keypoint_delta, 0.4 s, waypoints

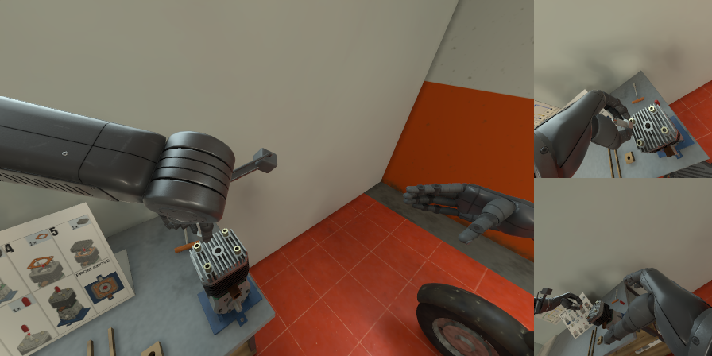R 303 268 252, -97 17 -14, -14 6 99, 96, tips 15 -12 123, 21 106 124, 4 106 125, -13 107 122, -28 104 102. L -123 314 245, -1 100 0, 61 0 -79, 15, tips 15 -32 124, 24 -61 125, 6 -62 125, -10 -43 56, -22 -42 51. Base. Camera 638, 0 61 80, 100 0 0

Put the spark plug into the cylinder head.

R500500500t500500500m500500500r500500500 L517544514497501519502501482t500485496i498507498m500509497r500500500l500500500 B500500500
